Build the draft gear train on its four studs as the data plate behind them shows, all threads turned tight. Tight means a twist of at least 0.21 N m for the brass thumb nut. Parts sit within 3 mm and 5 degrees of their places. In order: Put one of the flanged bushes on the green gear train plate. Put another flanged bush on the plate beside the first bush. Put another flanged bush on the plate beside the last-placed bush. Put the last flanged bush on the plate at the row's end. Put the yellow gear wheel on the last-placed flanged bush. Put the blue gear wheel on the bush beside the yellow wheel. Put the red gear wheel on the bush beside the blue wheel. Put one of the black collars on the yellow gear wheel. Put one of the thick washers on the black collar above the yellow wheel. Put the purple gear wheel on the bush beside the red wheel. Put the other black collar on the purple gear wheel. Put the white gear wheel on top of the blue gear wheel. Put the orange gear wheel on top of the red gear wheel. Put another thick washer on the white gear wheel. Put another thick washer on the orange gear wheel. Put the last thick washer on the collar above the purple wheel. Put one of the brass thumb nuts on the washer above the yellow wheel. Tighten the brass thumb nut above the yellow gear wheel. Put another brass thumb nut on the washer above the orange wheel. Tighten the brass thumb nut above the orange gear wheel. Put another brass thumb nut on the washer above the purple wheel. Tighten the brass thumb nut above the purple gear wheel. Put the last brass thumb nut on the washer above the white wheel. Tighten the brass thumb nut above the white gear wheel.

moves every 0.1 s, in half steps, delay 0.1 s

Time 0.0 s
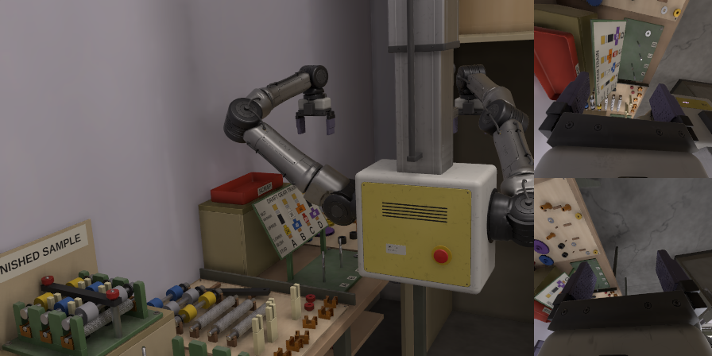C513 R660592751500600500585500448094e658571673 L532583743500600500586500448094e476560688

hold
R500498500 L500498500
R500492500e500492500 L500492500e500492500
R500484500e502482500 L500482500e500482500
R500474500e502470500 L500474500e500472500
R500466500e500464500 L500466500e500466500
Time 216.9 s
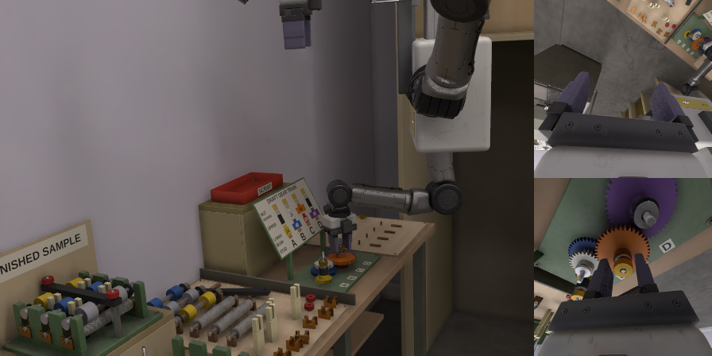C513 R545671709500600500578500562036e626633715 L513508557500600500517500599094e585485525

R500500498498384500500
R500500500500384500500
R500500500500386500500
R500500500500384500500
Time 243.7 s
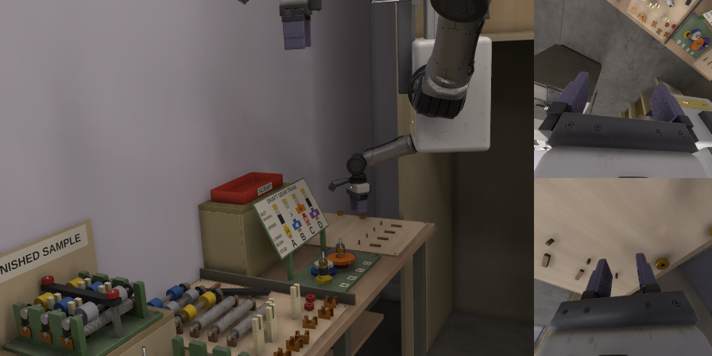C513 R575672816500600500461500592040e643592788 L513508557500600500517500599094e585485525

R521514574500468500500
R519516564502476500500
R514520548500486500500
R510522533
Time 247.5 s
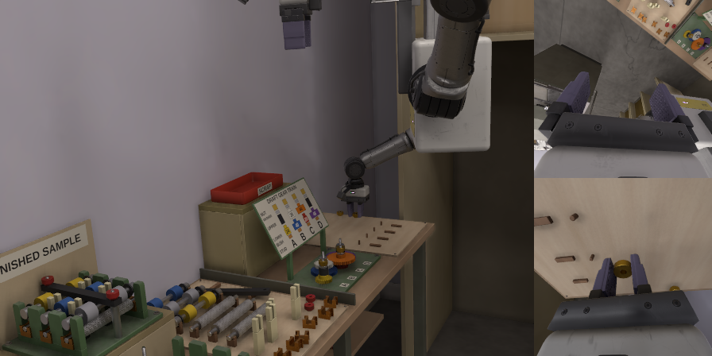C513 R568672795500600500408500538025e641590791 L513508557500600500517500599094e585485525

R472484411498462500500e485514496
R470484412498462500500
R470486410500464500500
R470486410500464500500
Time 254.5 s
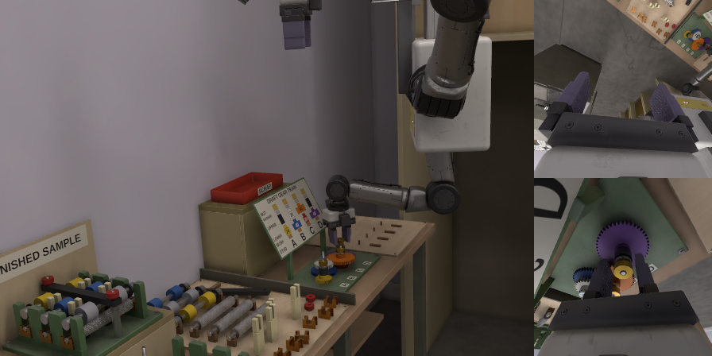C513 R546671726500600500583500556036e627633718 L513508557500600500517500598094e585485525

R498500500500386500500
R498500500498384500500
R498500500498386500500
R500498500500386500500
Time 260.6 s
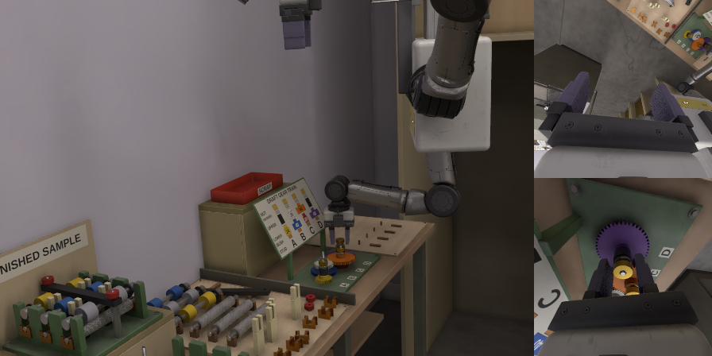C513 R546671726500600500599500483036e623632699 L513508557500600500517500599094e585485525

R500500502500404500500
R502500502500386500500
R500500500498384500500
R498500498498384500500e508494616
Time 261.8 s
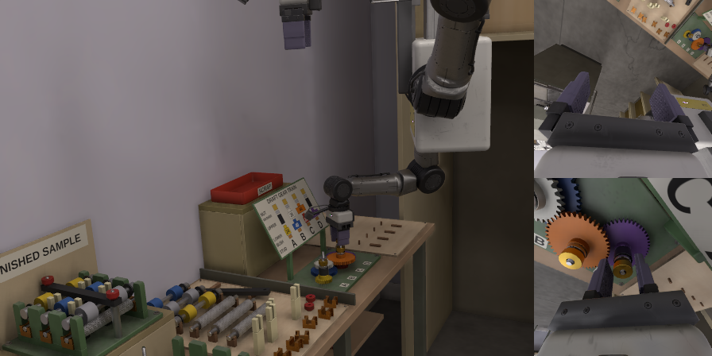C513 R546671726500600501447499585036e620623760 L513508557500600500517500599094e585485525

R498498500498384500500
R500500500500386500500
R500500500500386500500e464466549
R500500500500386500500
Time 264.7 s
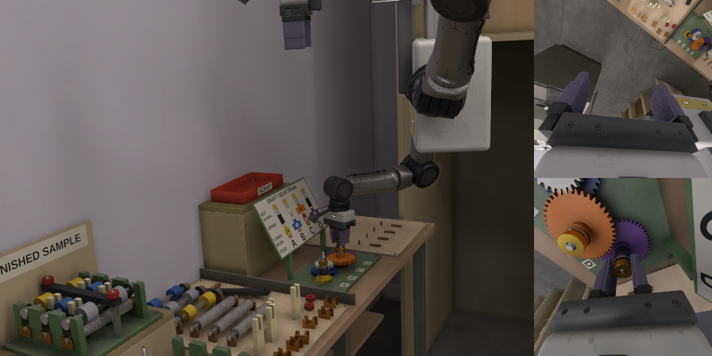C513 R546671726500600500453500588025e623625755 L513508557500600500517500599094e585485525

R496500501500616500500
R496500501500616500500
R496500501500616500500
R496500501500616500500
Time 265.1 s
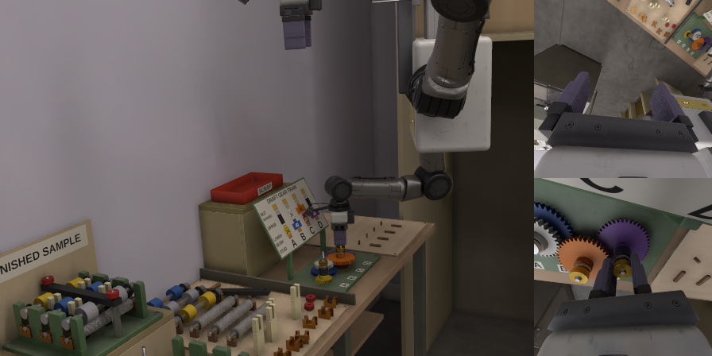C513 R546671726500600500533500594025e627631735 L513508557500600500517500599094e585485525

R496500501500614500500
R496500503500616500500
R498498502500616500500
R498498502500608500500
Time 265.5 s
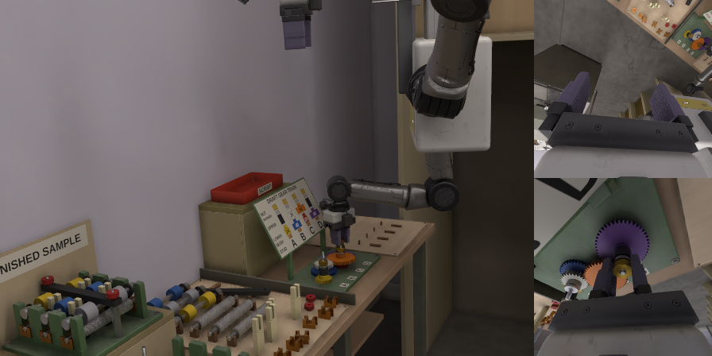C513 R546671726500600500591500541025e627633713 L513508557500600500517500599094e585485525

R498500502500592500500
R498500502500566500500
R498500502500534500500
hold
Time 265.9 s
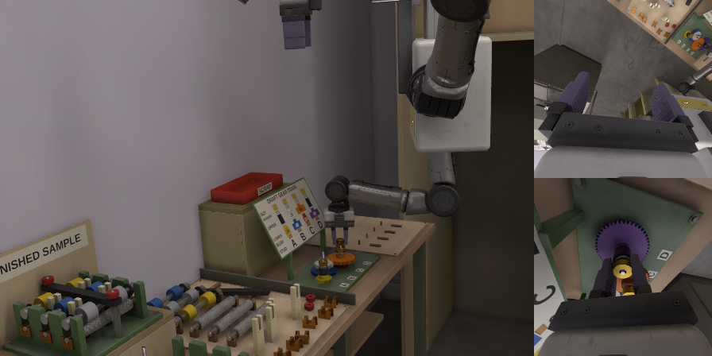C513 R546671726500600500599500484025e623632699 L513508557500600500517500599094e585485525

hold
R500500502500500500500
hold
hold
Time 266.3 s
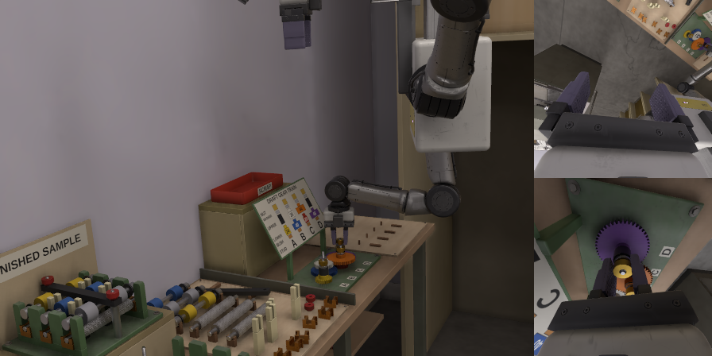C513 R546671726500600500598500481025e623632699 L513508557500600500517500599094e585485525

hold
R500500502500498500511
hold
hold
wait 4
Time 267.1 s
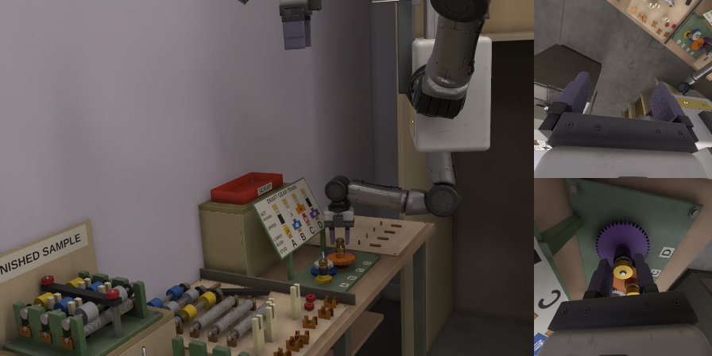C513 R546671726500600500598500482036e623632699 L513508557500600500517500598094e585485525

R500500498500470500500
R498498500500426500500
R500498502500396500500
R500500502500386500500
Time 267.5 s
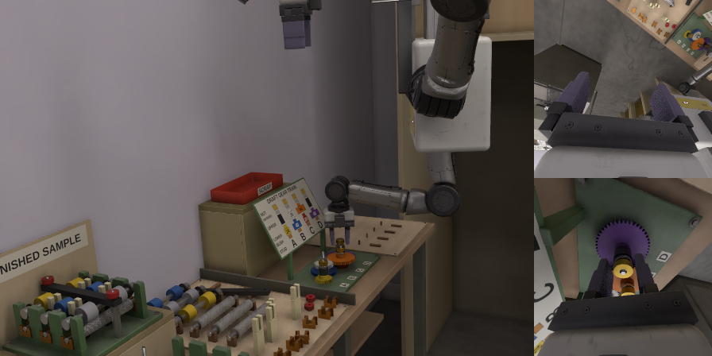C513 R546671726500600500599500515036e626633710 L513508557500600500517500599094e585485525

R500502500500384500500e514498615
R500500500498384500500
R500498502498386500500
R498500500498386500500
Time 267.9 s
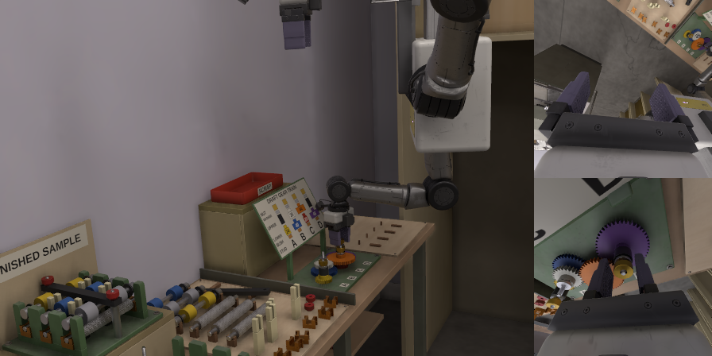C513 R546671726500600500557500582036e627632732 L513508557500600500517500599094e585485525

R498500498500384500500
R498500500500386500500
R500498500500386500500
R500500500498386500500
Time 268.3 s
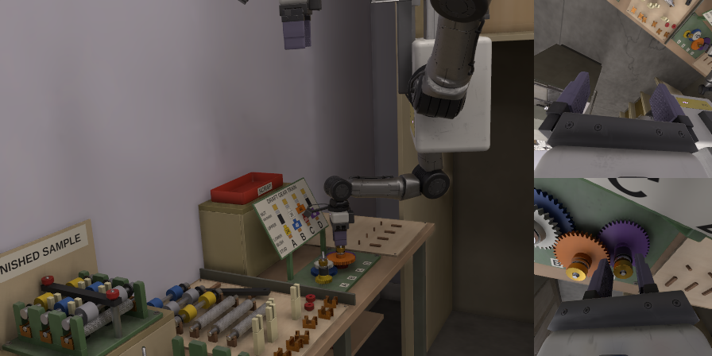C513 R546671726500600500479500598036e623626753 L513508557500600500517500599094e585485525

R500500500498386500500
R500500500500386500500
R500500500500384500500
R498500500500384500500
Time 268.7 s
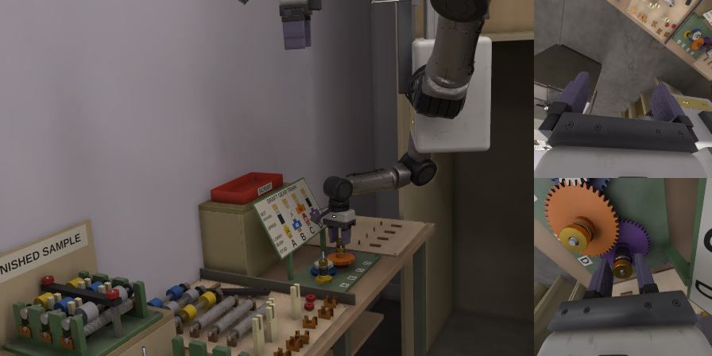C513 R546671726500600500414500552036e616618768 L513508557500600500517500599094e585485525

R498500500500384500500e464464547
R500498500500386500500
R502500500498396498500
R500500502500414500500
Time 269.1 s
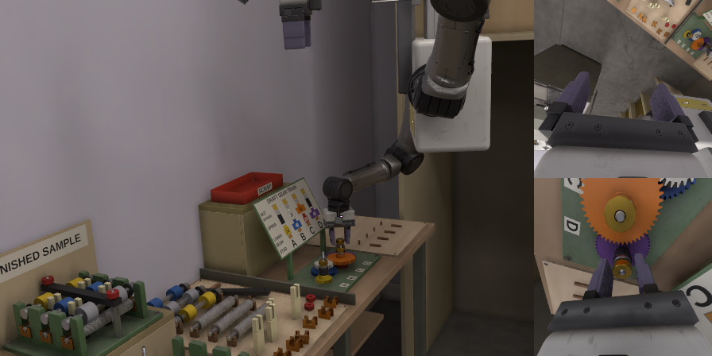C513 R546671726500600500404500473036e608611777 L513508557500600500517500599094e585485525

R498500500500444500500
hold
hold
R500500500500500500464
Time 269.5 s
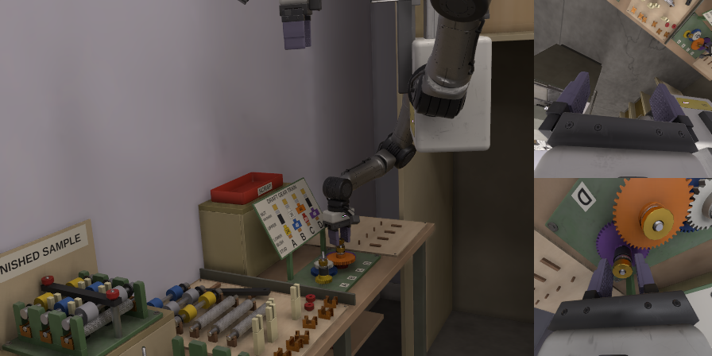C513 R546671726500600500418500443036e605609779 L513508557500600500517500599094e585485525

hold
hold
hold
hold
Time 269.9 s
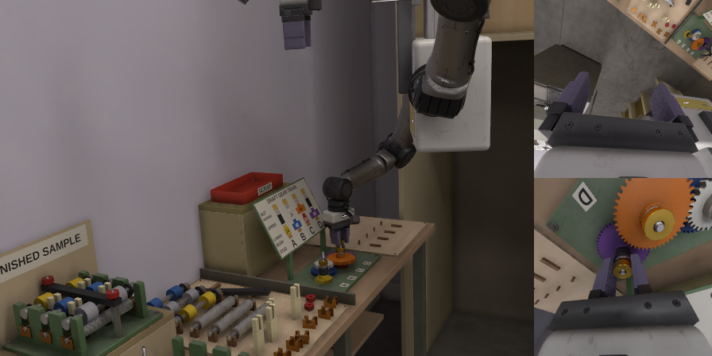C513 R546671726500600500418500443025e605609779 L513508557500600500517500599094e585485525

hold
hold
R500498500500528500500
R498498500500572500500
R498498500500604500500e539534465
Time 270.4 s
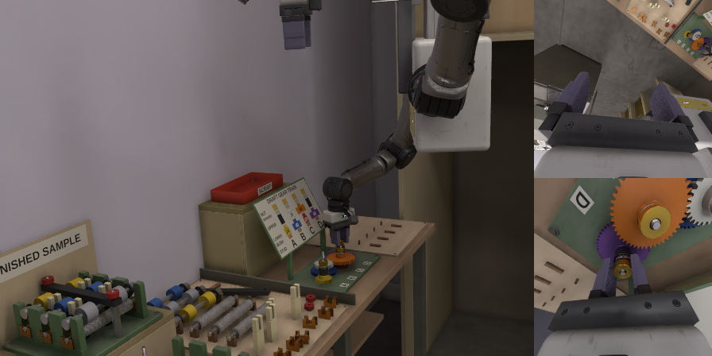C513 R546671726500600500407500463025e607611778 L513508557500600500517500599094e585485525

R498498500500614500500
R498498500500616500500
R498498500500616500500
R498498500500616500500
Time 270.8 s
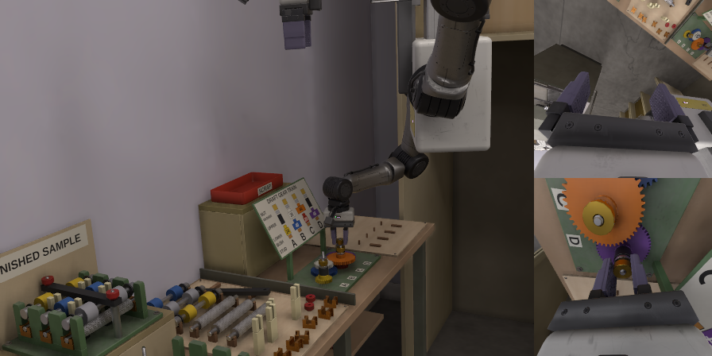C513 R546672726500600500409500541025e616618768 L513508557500600500517500599094e585485525

R498498500500616500500
R498498500500616500500e537540422
R498498500500616500500
R498498500500614500500
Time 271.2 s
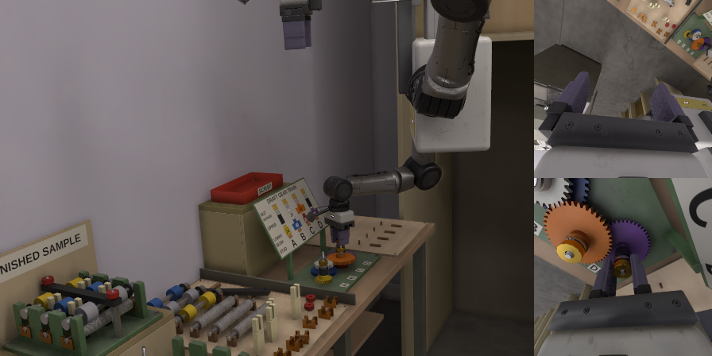C513 R546672726500600500469500595025e623626753 L513508557500600500517500599094e585485525

R498498500500614500500
R498498500500616500500
R498498500500616500500
R498498500500616500500
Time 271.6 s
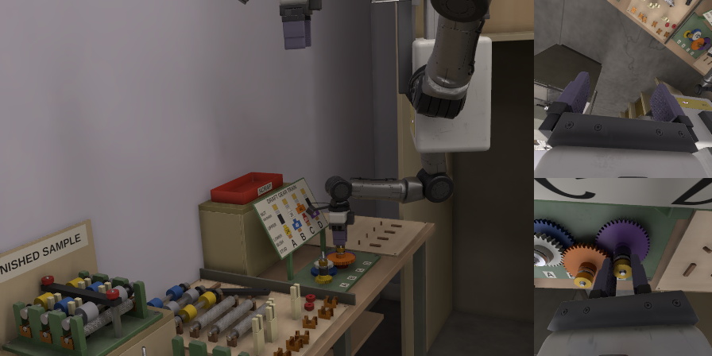C513 R546672726500600500548500588025e627631734 L513508557500600500517500599094e585485525

R498498500500614500500
R498498500500614500500
R498498502500614500500
R498498502500604500500
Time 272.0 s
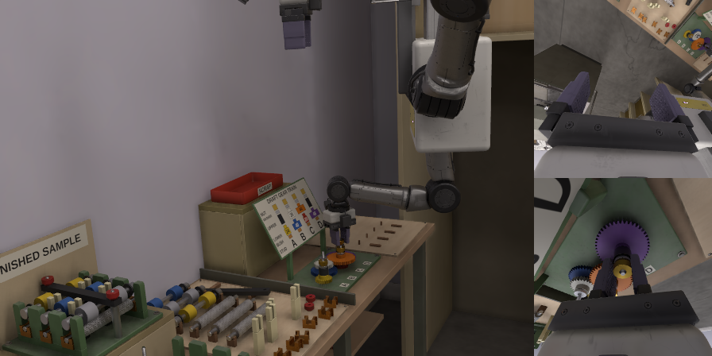C513 R546672726500600500597500525025e626633711 L513508557500600500517500599094e585485525

R498498502500586500500
R498498502500556498500
hold
R500498502500506500500
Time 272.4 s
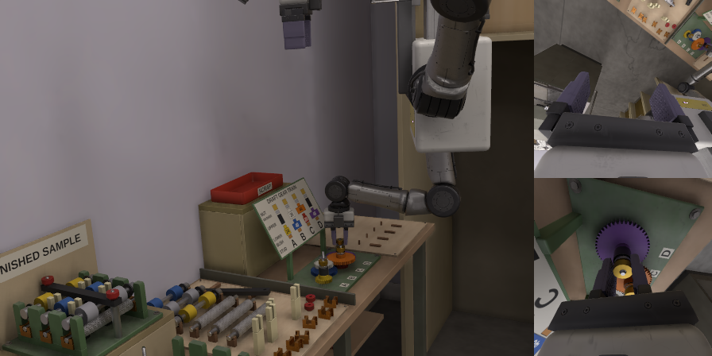C513 R546672726500600500598500482025e623632699 L513508557500600500517500598094e585485525

hold
hold
R500498502500498500511
hold
hold
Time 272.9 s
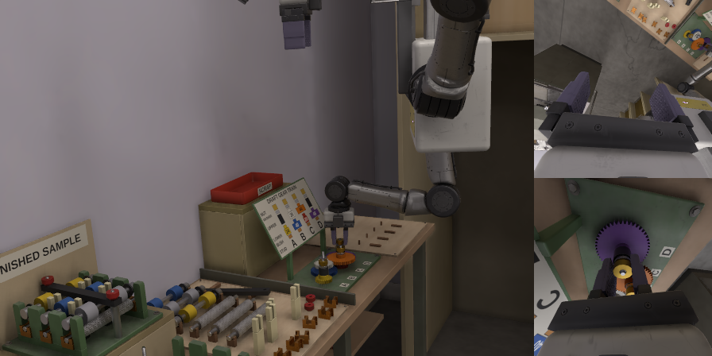C513 R546672726500600500598500481026e623632699 L513508557500600500517500599094e585485525

hold
hold
R498500498500470500500
R498500498500426500500
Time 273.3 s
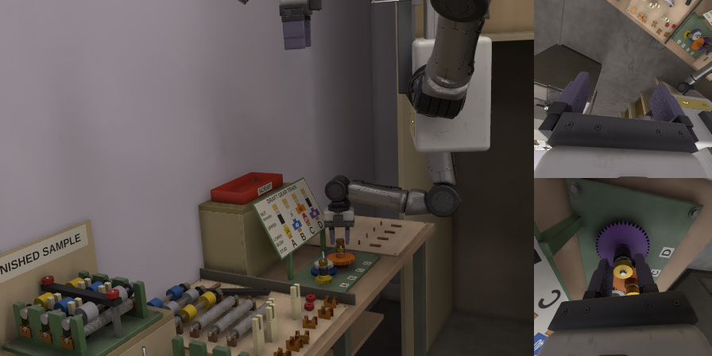C513 R546671726500600500599500488036e624632701 L513508557500600500517500599094e585485525

R500500502500396500500e524506603
R502502502500386500500
R500502500500384500500
R500500498498384500500
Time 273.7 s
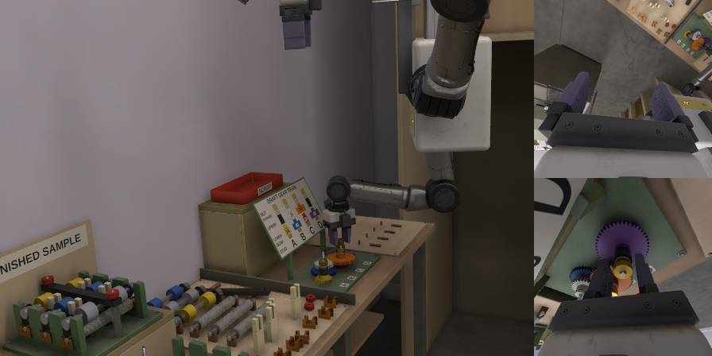C513 R546672726500600501579500561036e627633722 L513508557500600500517500598094e585485525

R500498500498386500500
R500500502500384500500
R498500500500384500500
R498500500500386500500
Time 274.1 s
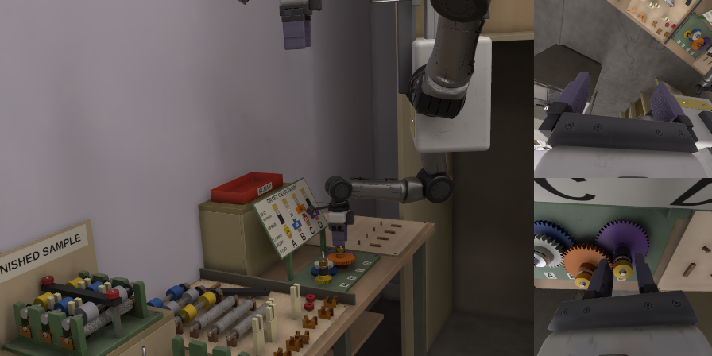C513 R546672726500600500509500600036e626629744 L513508557500600500517500599094e585485525

R500498500498386500500
R500500500498386500500
R500500500500384500500
R498500500500384500500
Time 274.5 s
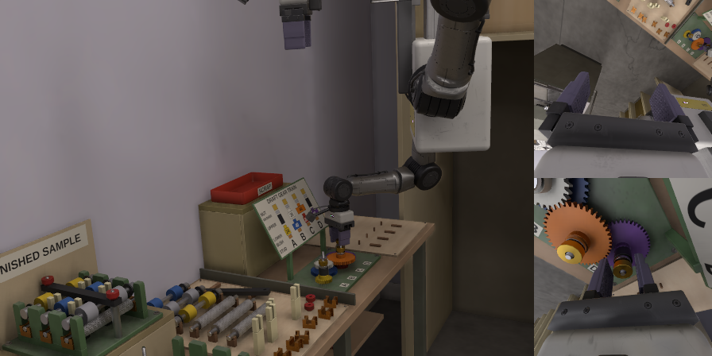C513 R546672726500600500434500575036e620622762 L513508557500600500517500599094e585485525

R500498500500384500500
R500500500500386500500
R500500500500386500500e464466547
R500500500500386500500
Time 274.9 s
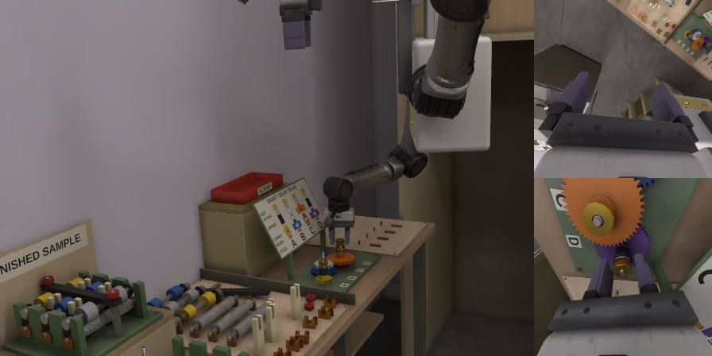C513 R546672726500600500400500503036e611614774 L513508557500600500517500599094e585485525

R500498500500396498500
R500498500500416498500
R498500500498446500500
R500502498498474500500
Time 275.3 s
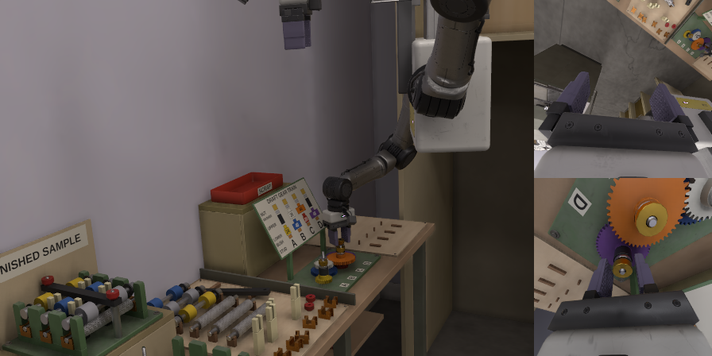C513 R546671726500600500416500445036e605609779 L513508557500600500517500599094e585485525

hold
R500500500500500500464
R500498500
hold
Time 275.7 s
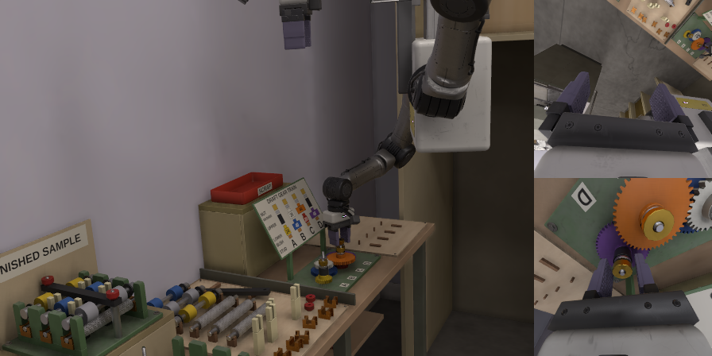C513 R546672726500600500418500443036e605609780 L513508557500600500517500599094e585485525

hold
hold
hold
hold
